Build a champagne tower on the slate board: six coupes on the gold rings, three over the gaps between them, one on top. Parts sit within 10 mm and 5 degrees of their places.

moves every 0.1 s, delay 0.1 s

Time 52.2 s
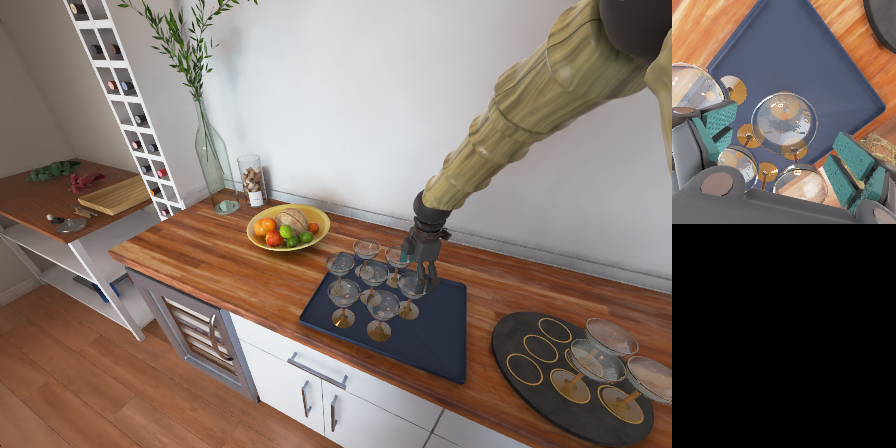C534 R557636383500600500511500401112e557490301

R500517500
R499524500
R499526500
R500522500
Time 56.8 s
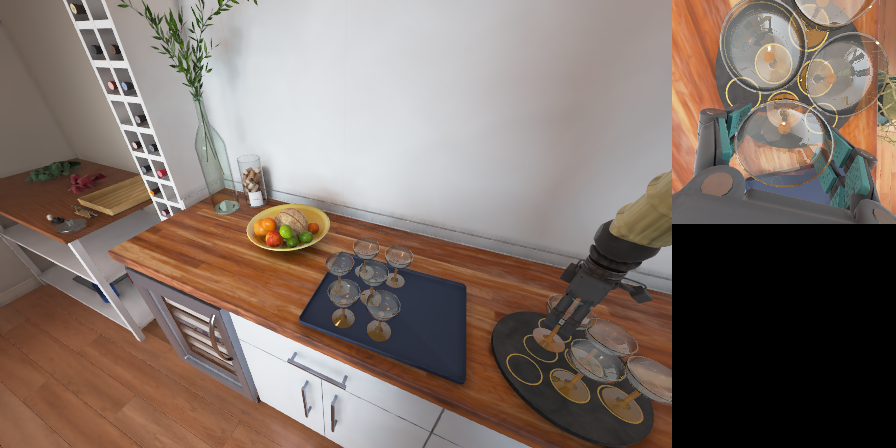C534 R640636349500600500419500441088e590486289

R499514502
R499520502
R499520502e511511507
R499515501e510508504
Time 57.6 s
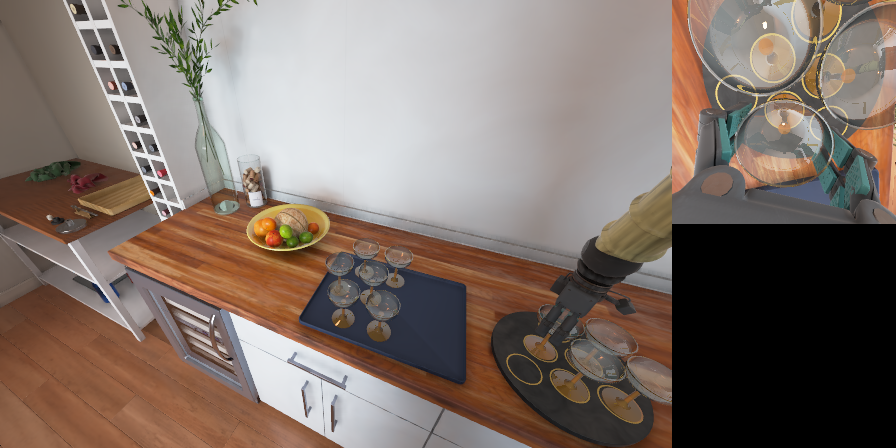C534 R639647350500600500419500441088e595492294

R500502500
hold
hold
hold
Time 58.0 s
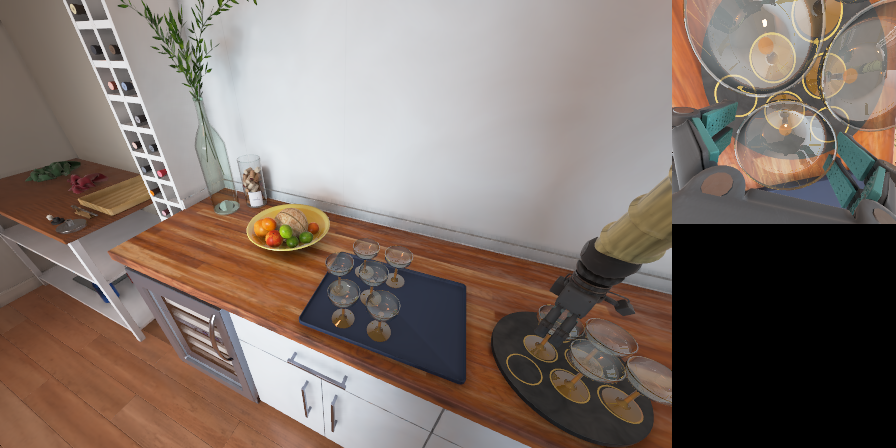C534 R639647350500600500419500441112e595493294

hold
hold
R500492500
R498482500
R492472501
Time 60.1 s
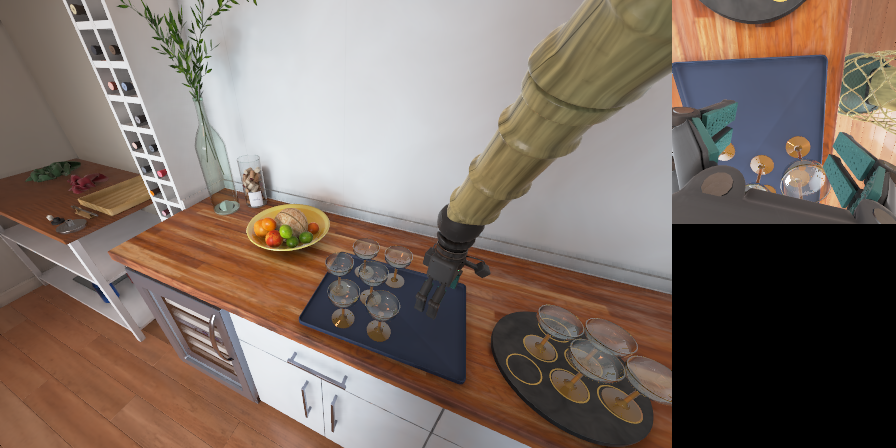C534 R561633361500600500433500425112e551479289

R448500507500496501500e500504505
R454503506500496501500e504506507
R462505505e507507509
R477507504500499501500e507507510
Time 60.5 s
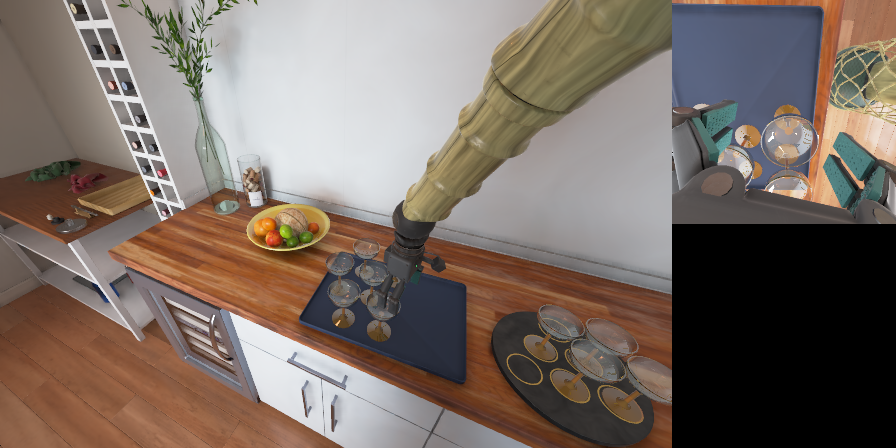C534 R539633364500600500438500421112e551480291

R489508502e506507508
R495506500e505505505
R499502500e503502502
Re501500500
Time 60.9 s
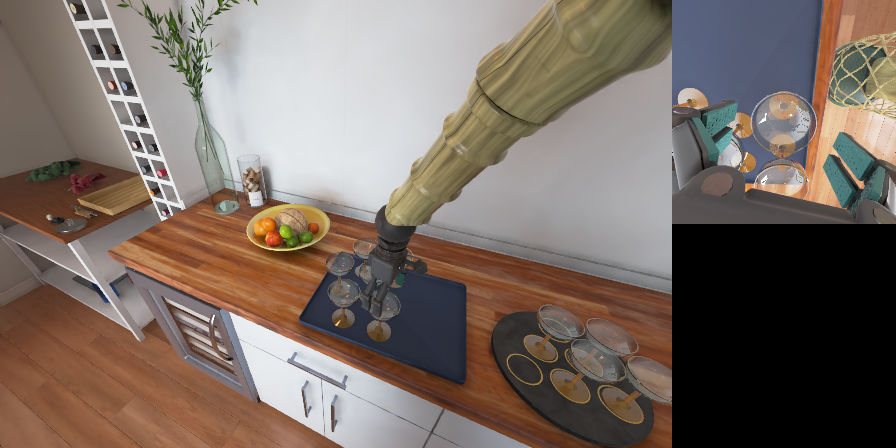C534 R532636365500600499439499421112e552483294

hold
R500500500500499500500
R500500500500493500500
R501500499500487500500
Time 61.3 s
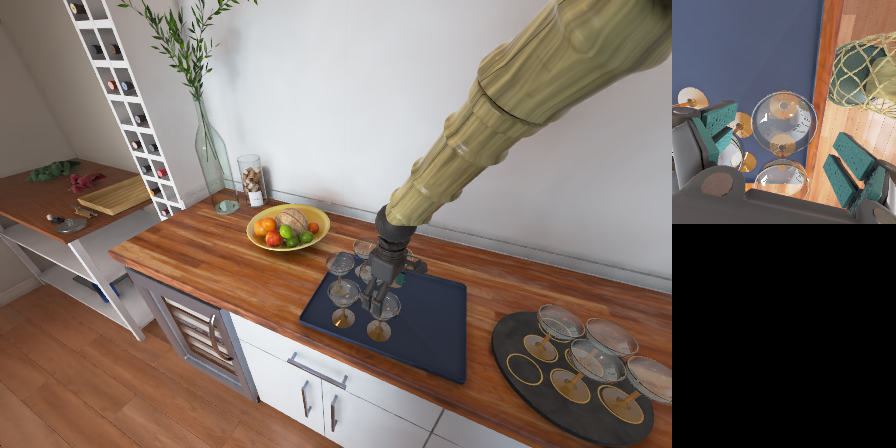C534 R532636365500600500440499420112e553483295

R501500499501485500500e514501501
R500500499501484500500
R499500500500483500500
R500499500500483500500
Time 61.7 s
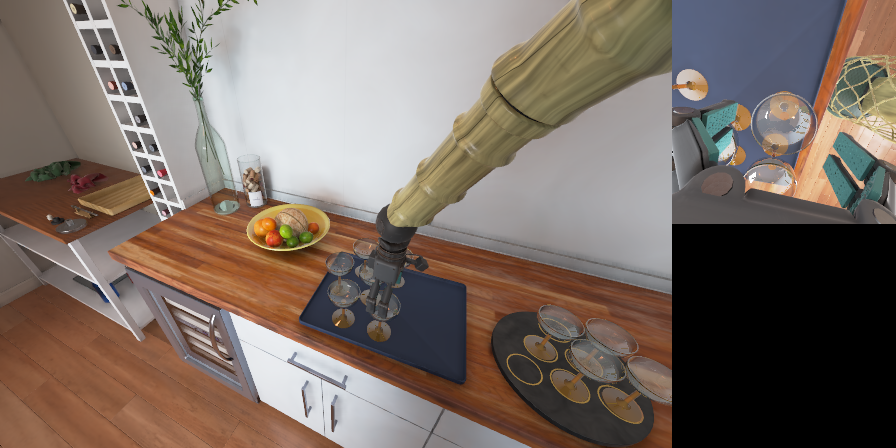C534 R532636365500600500458500409112e557484295

R500499500500484500500
R500500500500485500500
R500500500500485500500e513504502
R500500500500484500500
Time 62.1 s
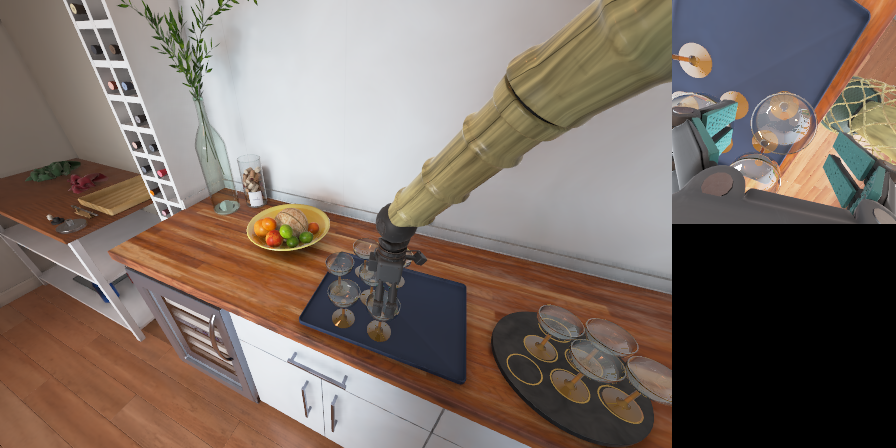C534 R532636365500600500482500402112e563485296

R500500500500484499500e514504502
R500500500500486499500
R499499500500491500500
hold
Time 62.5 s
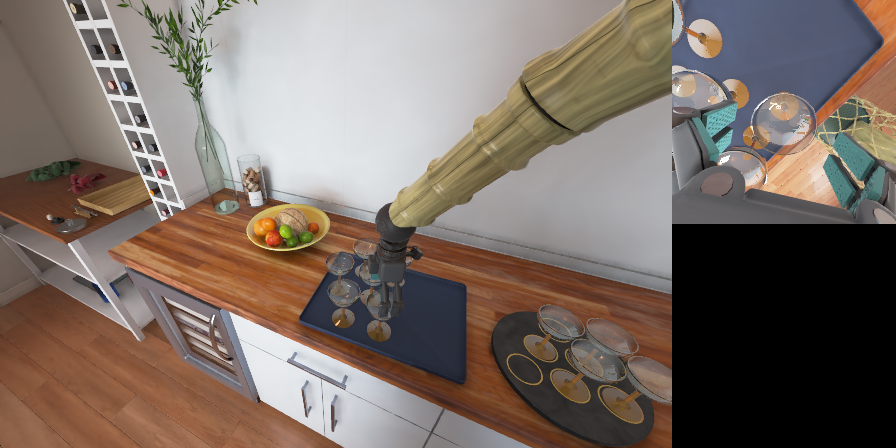C534 R532636365500600500505500400112e569486296

R500500500
hold
R500502500
R500508500
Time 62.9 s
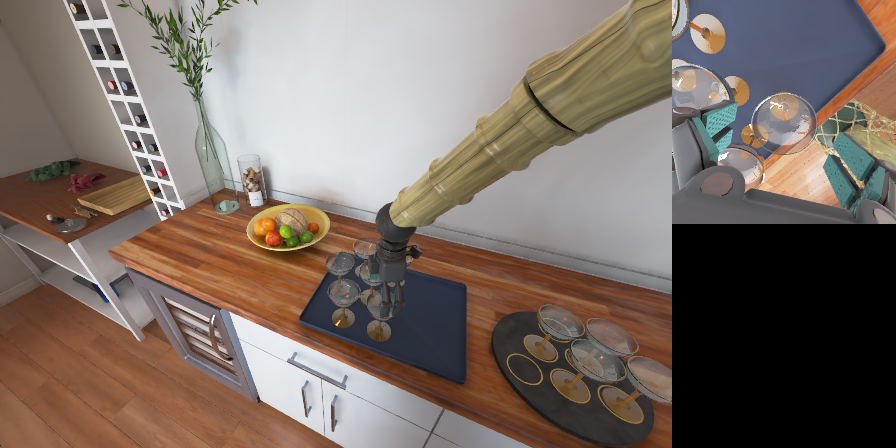C534 R532636365500600500508500400112e570487297

R499516499
R499524500
R500526500
R500520500
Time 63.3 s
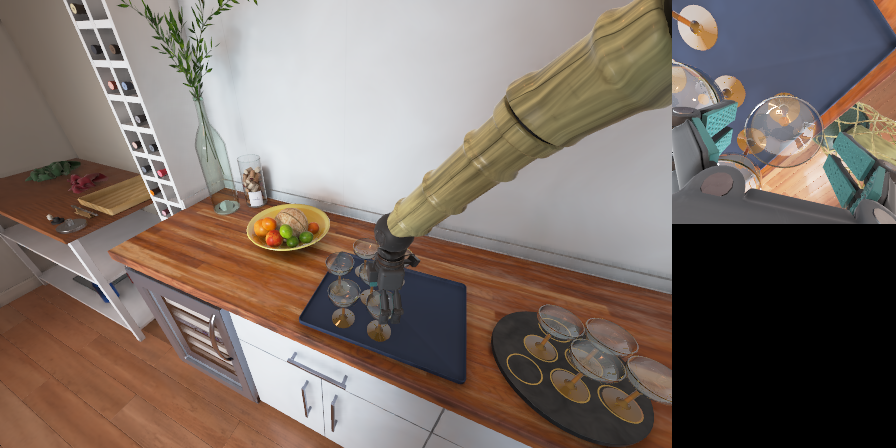C534 R532646365500600499508499400112e567491302

R500513499
hold
R500501500
R500500500500500500473
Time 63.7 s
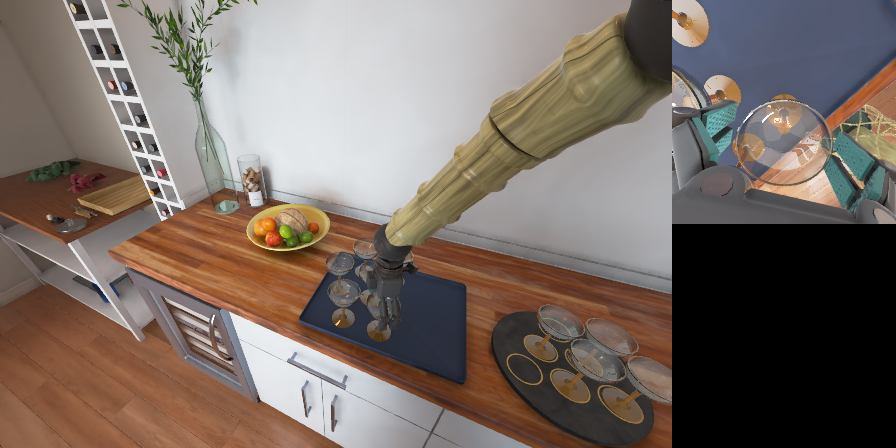C534 R532649365500600500508500400112e565493304

hold
hold
hold
hold
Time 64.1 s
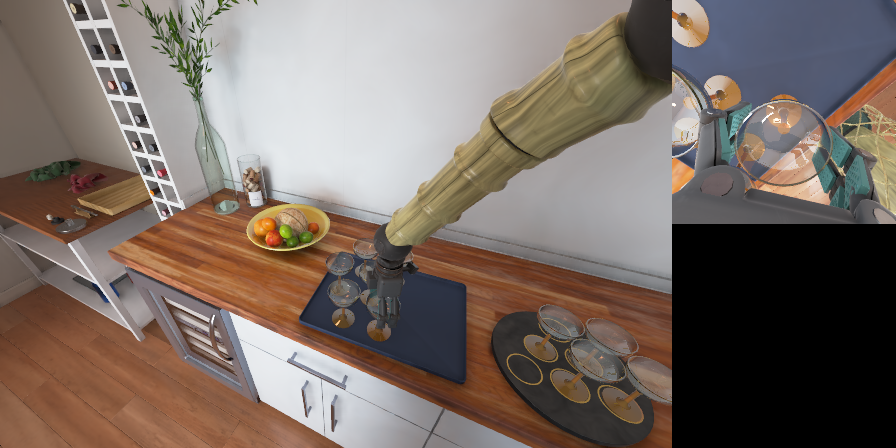C534 R532649365500600499508499400088e565493304

hold
R500493500501500500490
R500484500501500500490e507491491
R503470500500500500490
R510461500500499500500
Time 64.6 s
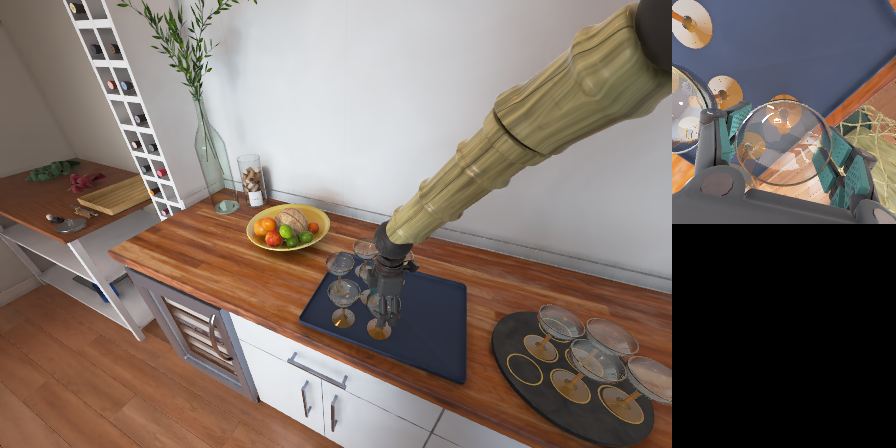C534 R532646365500600500508500400088e567491302

R521459499500496500500
R533462499500493500500e539486474
R544470500500491500500e547493476
R550479500500490500500
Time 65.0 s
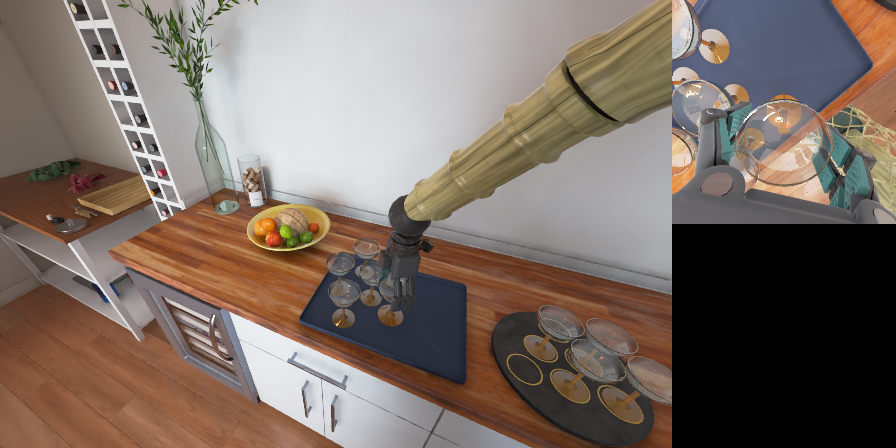C534 R541630365500600500513500401088e578484291

R553484500500489500500
R552485500500489499500e544503480
R552486499500489499500e543506480
R553486500500489500500e541507479
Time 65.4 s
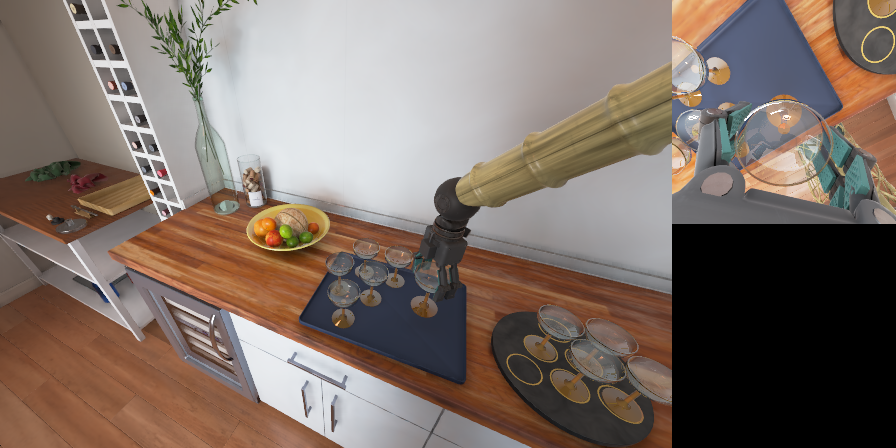C534 R563622364500600500529500404088e598483281

R553486500500490500500e539507478
R552486499500490499500e537508478
R552486499500489499500e535509478
R552485500500489499500e533511478
